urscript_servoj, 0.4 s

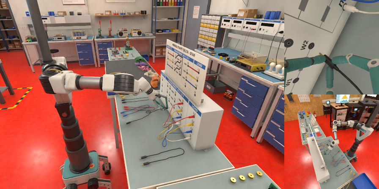R joints 96 30 -124 102 43 -57 -76, 732 -99 915, 60 -4 -80, -79 12 -60, 15, tips 0 -21 200, 10 1 196, -10 1 196. Torso joints 394. Base. Camera 270 -1081 1619, 24 85 -48, 96 -28 -1
servoj([1.6806, 0.5156, -2.1641, 1.7753, 0.7582, -0.9913, -1.3342])
rq_move(234)
set_thumb([0.000, -0.021, 0.200])
set_index([0.010, 0.001, 0.196])
set_middle([-0.010, 0.001, 0.196])
set_torso([0.394])
set_base([0.000, 0.000, 0.0000])

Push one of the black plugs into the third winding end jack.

servoj([1.6582, 0.4883, -2.1637, 1.6783, 0.7606, -0.9380, -1.4336])
rq_move(238)
set_index([-0.008, -0.001, 0.190])
set_middle([0.008, -0.001, 0.190])
